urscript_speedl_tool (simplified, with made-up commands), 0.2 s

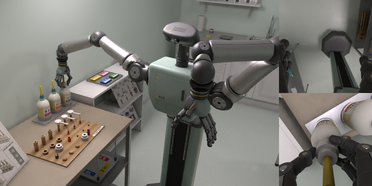R -508 769 1658, -1 100 -1, -74 -1 -67, 35, tips 0 -24 145, 23 15 144, 0 29 147, -23 18 146. L 218 520 758, 0 100 0, -83 0 56, 126, tips 0 76 145, 23 -74 147, 0 -74 147, -23 -74 147. Base. Camera 940, 2 44 90, 100 -5 0

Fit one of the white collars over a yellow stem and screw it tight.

right: speedl(in_tool([0.010, 0.002, 0.006, -0.01, 0.03, -0.12]), a=5)
right: rq_move(214)
right: set_thumb([0.000, 0.000, 0.000])
right: set_index([0.000, 0.000, 0.000])
right: set_middle([0.000, 0.000, 0.000])
right: set_ring([0.000, 0.000, 0.000])
left: speedl(in_tool([0.000, 0.000, 0.000, 0.00, 0.00, 0.00]), a=5)
left: rq_move(0)
left: set_thumb([0.000, 0.000, 0.000])
left: set_index([0.000, 0.000, 0.000])
left: set_middle([0.000, 0.000, 0.000])
left: set_ring([0.000, 0.000, 0.000])
set_base([0.000, 0.000, 0.00])
